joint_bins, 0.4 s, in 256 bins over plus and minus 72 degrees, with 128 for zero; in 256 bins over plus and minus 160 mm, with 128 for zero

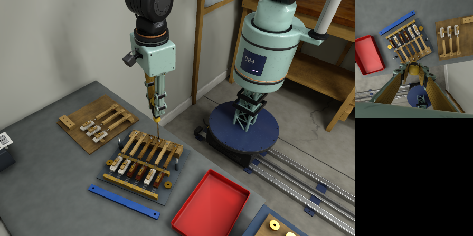R joints 1 39 102 0 39 17, 806 -19 235, 0 0 -100, -31 -95 0, 31. Torso joints 148. Base. Camera 1207 422 785, -53 -46 -72, -66 75 1

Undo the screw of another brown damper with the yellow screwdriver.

128 128 128 128 128 137 31 128 128 128 128
